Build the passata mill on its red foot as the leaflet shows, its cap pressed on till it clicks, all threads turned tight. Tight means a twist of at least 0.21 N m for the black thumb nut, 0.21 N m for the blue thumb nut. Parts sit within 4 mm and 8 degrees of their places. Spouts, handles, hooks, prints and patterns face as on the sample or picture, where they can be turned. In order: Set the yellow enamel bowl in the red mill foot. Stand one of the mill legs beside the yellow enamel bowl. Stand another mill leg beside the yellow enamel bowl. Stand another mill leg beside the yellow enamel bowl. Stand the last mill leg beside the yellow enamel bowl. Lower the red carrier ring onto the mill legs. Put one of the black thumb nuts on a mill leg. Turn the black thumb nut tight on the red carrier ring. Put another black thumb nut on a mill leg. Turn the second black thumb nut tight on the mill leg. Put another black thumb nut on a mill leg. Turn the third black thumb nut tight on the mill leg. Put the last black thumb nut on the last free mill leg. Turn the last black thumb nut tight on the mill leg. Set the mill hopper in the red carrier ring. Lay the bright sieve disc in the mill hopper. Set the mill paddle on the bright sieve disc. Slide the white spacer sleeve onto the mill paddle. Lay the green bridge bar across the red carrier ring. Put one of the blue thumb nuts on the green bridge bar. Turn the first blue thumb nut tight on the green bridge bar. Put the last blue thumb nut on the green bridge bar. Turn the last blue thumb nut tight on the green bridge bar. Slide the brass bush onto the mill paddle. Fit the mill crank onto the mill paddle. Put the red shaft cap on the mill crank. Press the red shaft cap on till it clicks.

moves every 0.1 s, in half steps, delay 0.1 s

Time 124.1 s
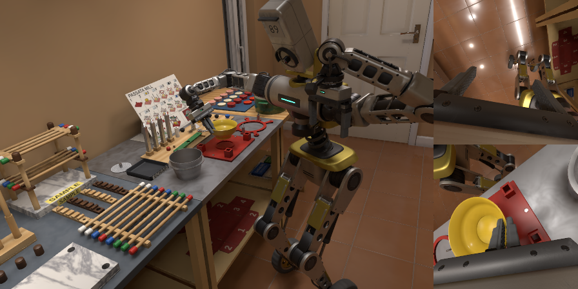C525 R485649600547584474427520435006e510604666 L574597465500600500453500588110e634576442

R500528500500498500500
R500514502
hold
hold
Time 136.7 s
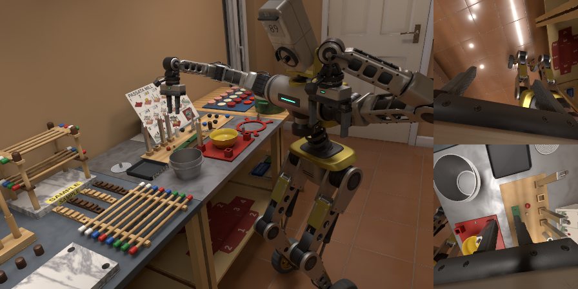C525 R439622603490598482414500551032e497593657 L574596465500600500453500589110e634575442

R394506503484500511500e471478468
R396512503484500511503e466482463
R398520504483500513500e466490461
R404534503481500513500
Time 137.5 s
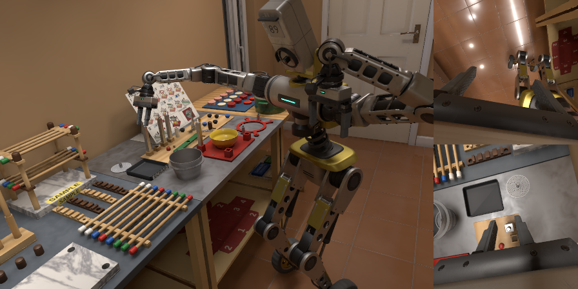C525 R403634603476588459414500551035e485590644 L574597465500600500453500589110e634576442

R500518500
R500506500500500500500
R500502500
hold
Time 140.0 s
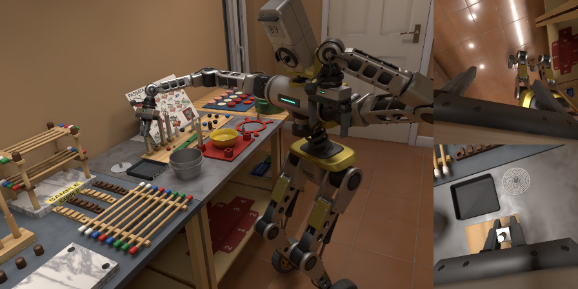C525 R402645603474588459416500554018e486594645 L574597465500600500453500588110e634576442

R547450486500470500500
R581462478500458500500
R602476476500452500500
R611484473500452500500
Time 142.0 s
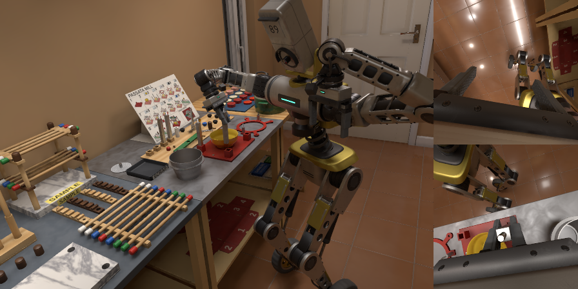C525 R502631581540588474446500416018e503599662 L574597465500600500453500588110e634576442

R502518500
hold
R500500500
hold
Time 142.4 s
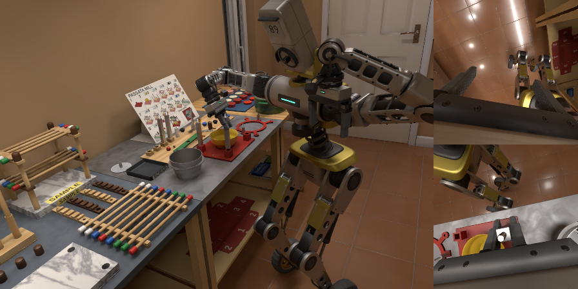C525 R504637581541588476450500414018e503599662 L574597465500600500453500588110e634576442

hold
R500502500
R498506500
R500510500
R500512498
R500512498
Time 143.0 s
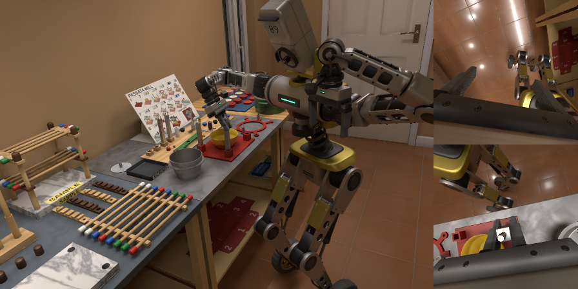C525 R504638581542588476450500414018e504599662 L574597465500600500453500588110e634576442

R500510500
R500506500
hold
hold
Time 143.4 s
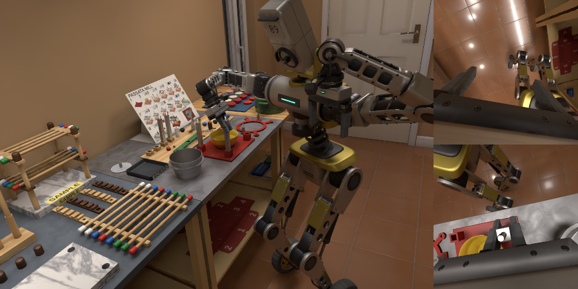C525 R504641581541588476450500414018e504599663 L574597465500600500453500588110e634576442

R500514500
R500528500
R500532500
R500528500
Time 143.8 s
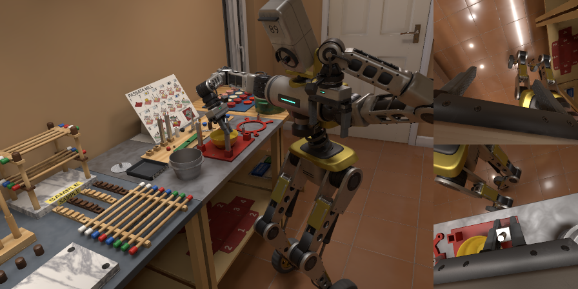C525 R504644581541588476450500414018e504600663 L574597465500600500453500588110e634576442

R500516500
hold
hold
R500500500500500500511
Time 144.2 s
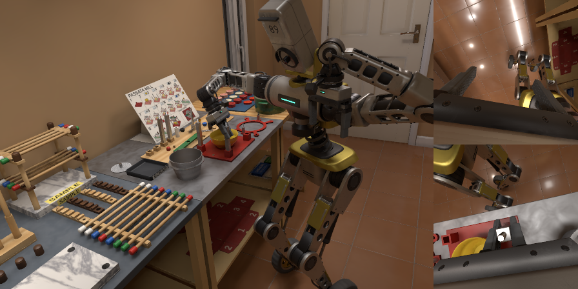C525 R504648581541588476450500414018e504600663 L574597465500600500453500588110e634576442

hold
hold
hold
hold
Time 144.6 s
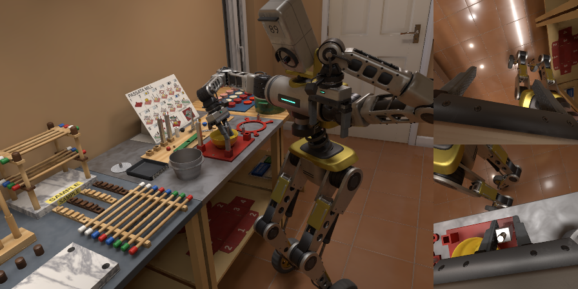C525 R504648581541588476450500414029e504600663 L574597465500600500453500588110e634576442

hold
hold
hold
hold
hold
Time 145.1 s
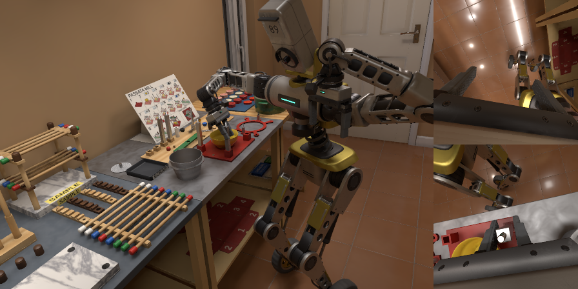C525 R504648581541588476450500414029e504600663 L574597465500600500453500588110e634576442

R500488500
R500470500
R500444500
R500424500
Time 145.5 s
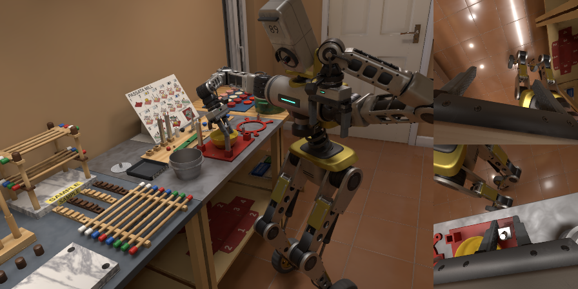C525 R504643581541588476450500414029e504600663 L574597465500600500453500588110e634576442

R500416500
R496420501502504498500
R479438502508514499500
R459458505514524501500
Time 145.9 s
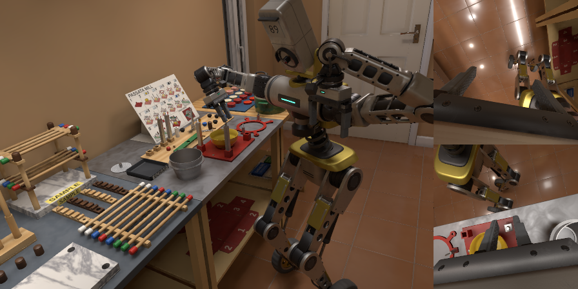C525 R503626581540588476447501415029e502598661 L574597465500600500453500588110e634576442

R429476510520530502500
R404488513522536502503
R396498516520538502500
R395504518520536504500
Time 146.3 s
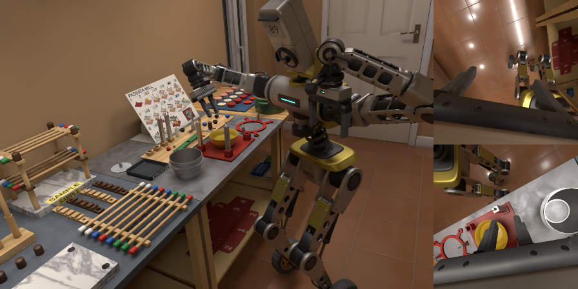C525 R486620584534592480428512432032e496595657 L574597465500600500453500588110e634576442

R394506522519536506500e480484478
R395506528519538506500
R398504536517540505500
R402506545517540505500
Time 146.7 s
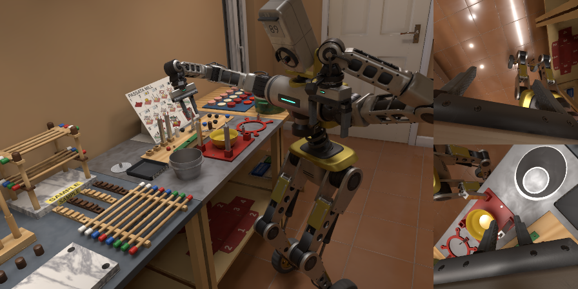C525 R465621588527595484413517453032e491592652 L574597465500600500453500588110e634576442

R406506556517540507500
R411506563517540509500
R416504570517540509500
R423506577515540509503
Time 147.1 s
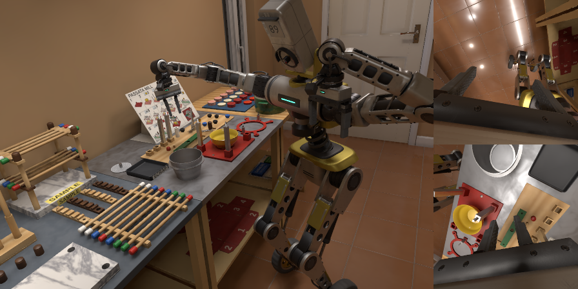C525 R442622601518598489402517488032e488591648 L574597465500600500453500588110e634576442

R428508581513540508500
R432510585512540510500e499490496
R434520584512544512500
R439534578512546512500
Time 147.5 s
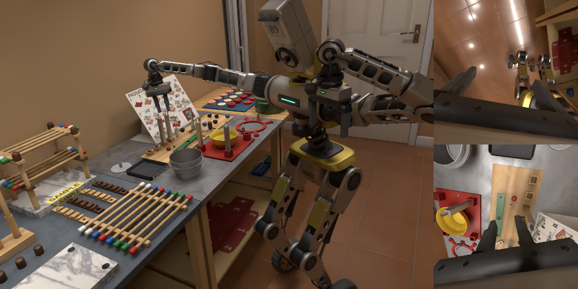C525 R427623619509599494403510521035e487590646 L574597465500600500453500588110e634576442

R455554559512542512500
R471566537510536510500
R485556518505522507500
R495536505501508504500
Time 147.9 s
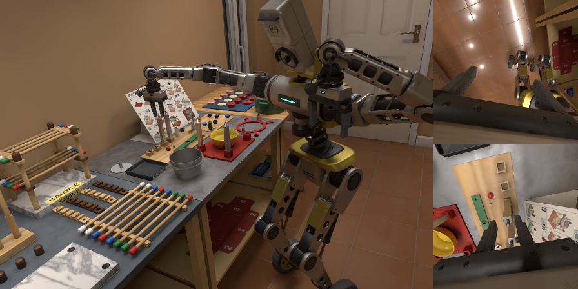C525 R418635630501600499413501549035e487592646 L574597465500600500453500588110e634576442

R500518500
hold
hold
hold
R500508502
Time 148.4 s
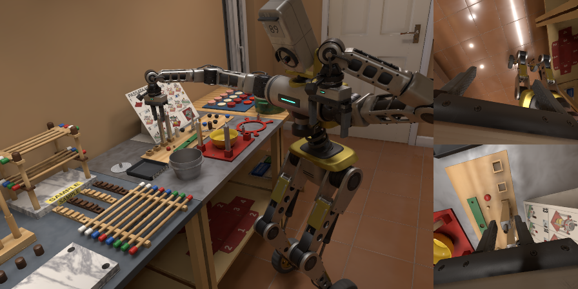C525 R418639630500600499414500550035e488593647 L574597465500600500453500588110e634576442

R500520502
R500536500
R500544500
R500538500
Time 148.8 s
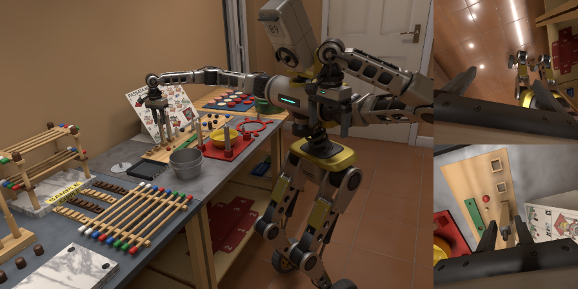C525 R418644630500600500414500550035e488594648 L574597465500600500453500588110e634576442

R500526500
R500516500
hold
R500502500
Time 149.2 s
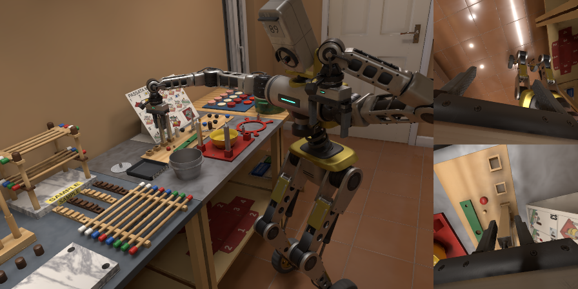C525 R418650630500600499414500550035e488596648 L574597465500600500453500588110e634576442

R500500500500498500465
hold
hold
hold
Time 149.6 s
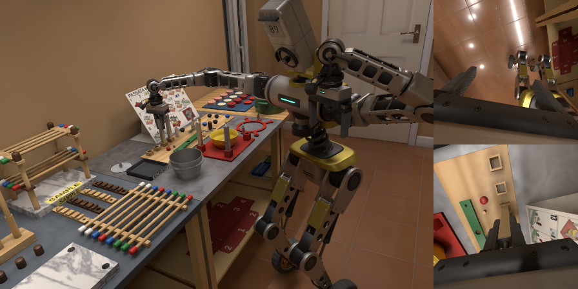C525 R418650630500600499413500550017e488596648 L574597465500600500453500588110e634576442

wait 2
R500486500
R500470498
R503452494500498500500
R506442487500492500500
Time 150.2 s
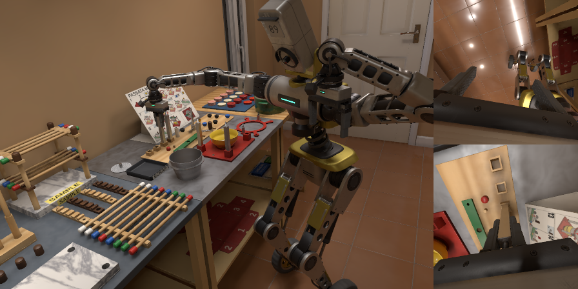C525 R418647630500600499413500550018e488595648 L574597465500600500453500588110e634576442

R521444463500484500500
R536454437502478500500
R545464421500476500500
R551470412500476498500
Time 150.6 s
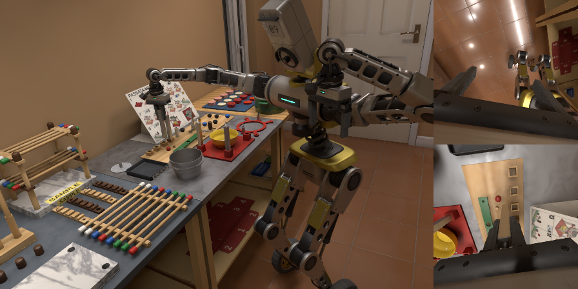C525 R424634620499600500407499537018e489593649 L574597465500600500453500588110e634576442

R553474410500476498500e497484493
R551476408498476500500e492484488
R551476408498476500500
R551478410500476498500
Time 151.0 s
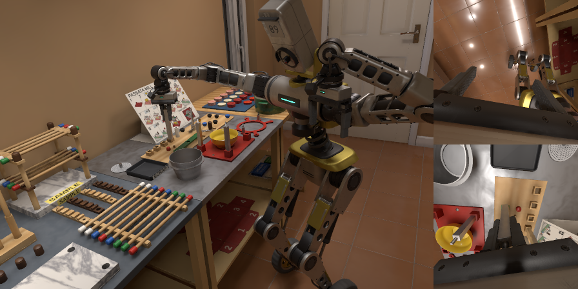C525 R435628600499600500402499520018e488591648 L574597465500600500453500589110e634575442

R548478415500478498500
R545480423498480500500
R533486443498486500500
R521490465500492500500
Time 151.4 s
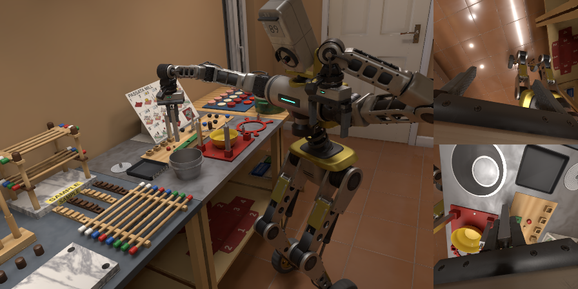C525 R446624582500600500400500504018e484588641 L574597465500600500453500588110e634575442

R509494485500496500500
R501498496
hold
hold
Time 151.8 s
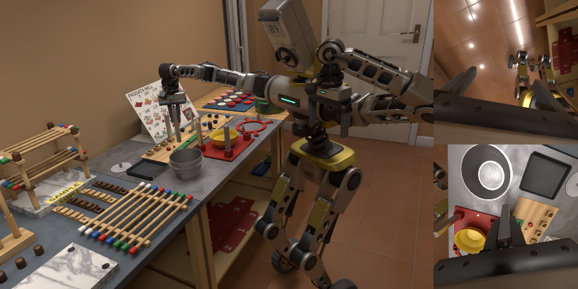C525 R448623579500600500400500501018e482587639 L574597465500600500453500588110e634575442

B500500499
B500500494
B500500484
B500500472
R500500502 B500500460
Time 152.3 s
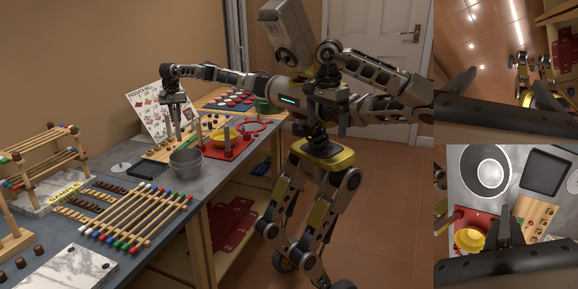C525 R448623582500600500400500503018e484587641 L572597465500600500455500590110e631576441

R502498502 L498500502 B500500450
R502498502 B500500442
B500500436
R500500502 B500500430
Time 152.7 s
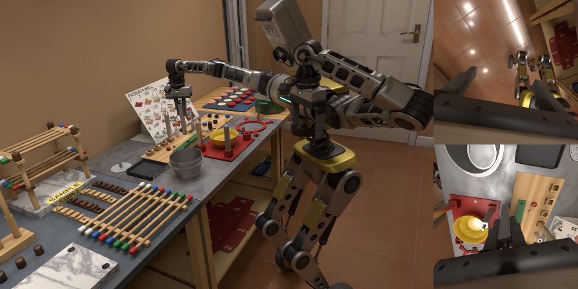C525 R453623602500600500402500518018e498588656 L558597468500600500469500595110e613575436

B500500426
L500500500 B500500424
B500500425
B500500427
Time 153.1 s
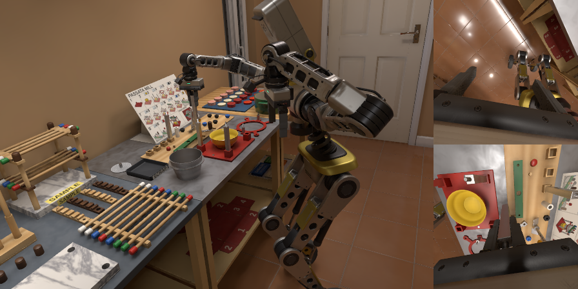C525 R464623628500600500407500537018e521588673 L540597475500600500488500599110e584575433

B500500431
B500500436
B500500444
R500498498 B500500453
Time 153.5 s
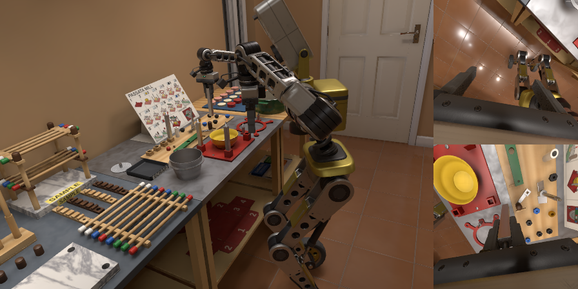C525 R484623656500600500419500558018e547588684 L521597489500600500513500599110e557575436

B500500463
L500500498 B500500473
R498500498 B500500485
R496500497 L502500498
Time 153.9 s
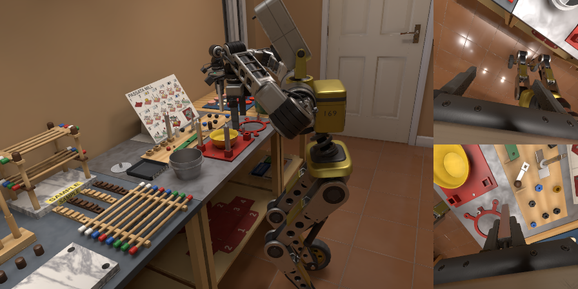C525 R496623667500600500427500568018e563588688 L513597497500600500525500597110e542575440

hold
R500498500
hold
hold
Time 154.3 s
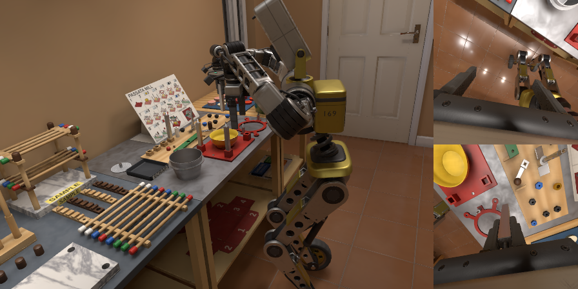C525 R497623667500600500427500568018e563587688 L513597498500600500526500597110e541576440

hold
R498500487500498500500
R495504473500494500500
R489508447500488500500
R483510426500484500500
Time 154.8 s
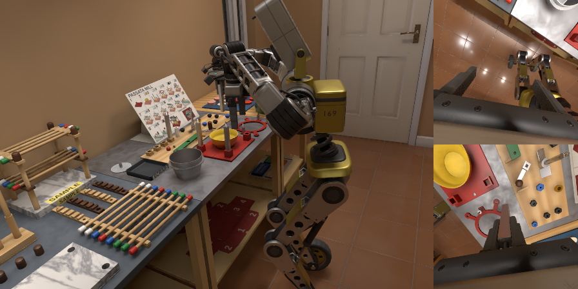C525 R496623666500600500426500568018e562587688 L513597498500600500526500597110e541576441

R481518415500482500500
R483526416500480500500
R488540441498482500500
R493550470498488500500
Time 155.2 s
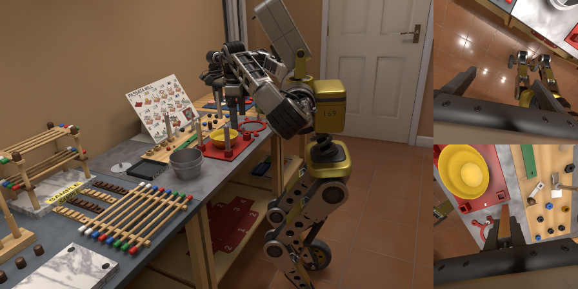C525 R493627649500600501418500558018e553587684 L513597498500600500526500597110e541575441

R497546491500494500500
R500532500
R502516500e506500503
hold
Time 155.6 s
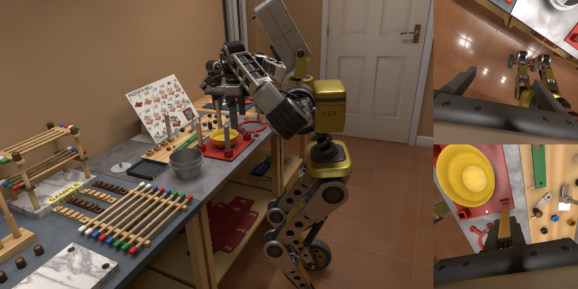C525 R492637643500600500414500551018e551590684 L513597498500600500526500597110e541575441

hold
hold
R502502500
R502506500
R502510500
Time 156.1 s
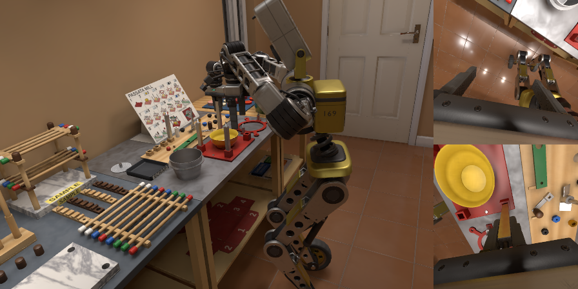C525 R492638643500600500414500551018e551590684 L513597498500600500526500597110e541575441

R502512500
R500512500
R500512500
R500508500
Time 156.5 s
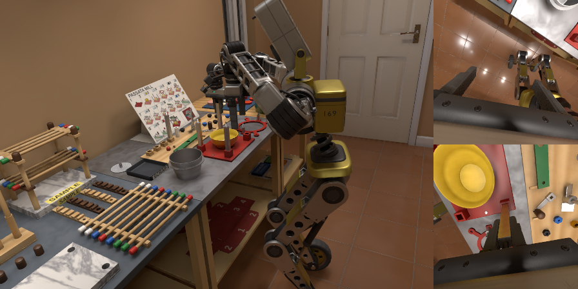C525 R492641643500600500414500551018e551591684 L513597498500600500526500597110e541575441

hold
hold
R500514500
R500528500
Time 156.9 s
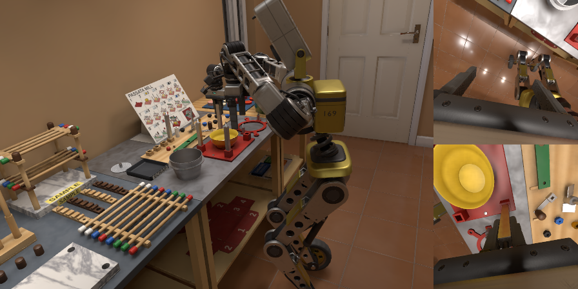C525 R492642643500600500414500551018e551591684 L513597498500600500526500597110e541575441

R500532500
R500526500
R500516500
hold
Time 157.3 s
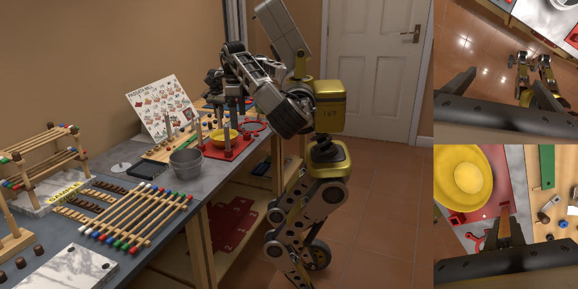C525 R492648643500600500414500551018e551593684 L513597498500600500526500597110e541575441

hold
R500502500500500500511
hold
hold
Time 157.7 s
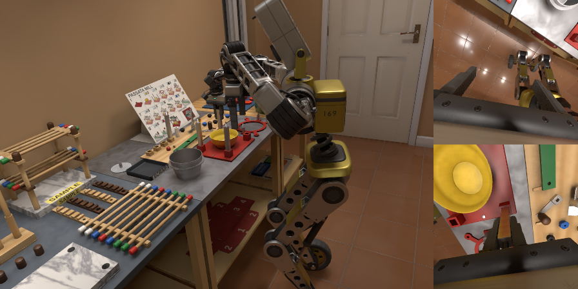C525 R492649643500600500414500551029e551594684 L513597498500600500526500597110e541575441

hold
hold
hold
hold
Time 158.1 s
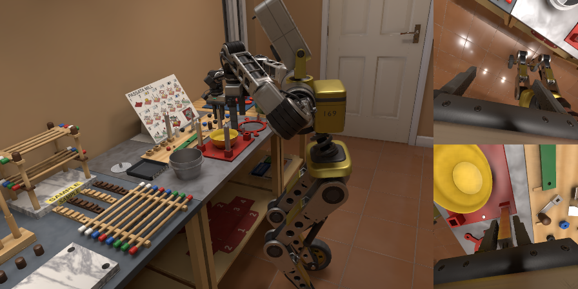C525 R492649643500600500414500551029e551594684 L513597498500600500526500597110e541576441

R500486500
R500470500
R500444500
R500422500
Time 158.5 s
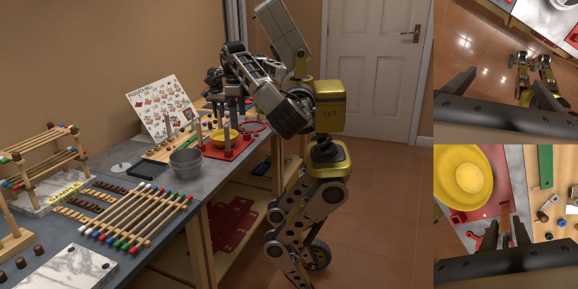C525 R492644643500600500414500551029e551593684 L513597498500600500526500597110e541575441

R500414500500502500500e497464493
R496420499500506502500
R480440500503522507500
R457464502506540511500
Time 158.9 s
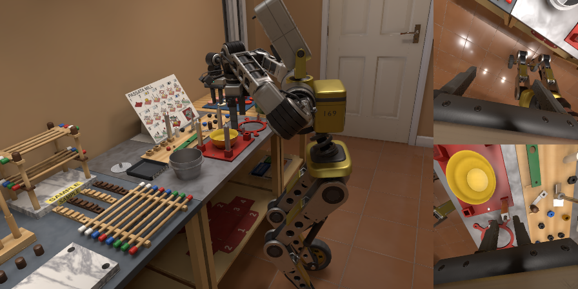C525 R491626643498600500416499555029e551586683 L513597498500600500526500597110e541575440

R424484503505554515500
R402498501505560519503
R392506501504560521500
R390512502502560523500
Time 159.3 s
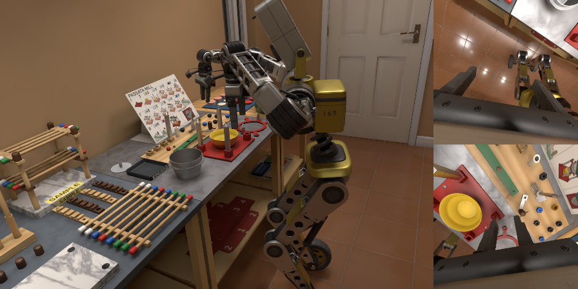C525 R476623643489599506442489580032e542583677 L513597498500600500526500597110e541575440

R390514502500558524500e446496452
R390514502497558526500
R390510500495558528500
R390514500495556528503
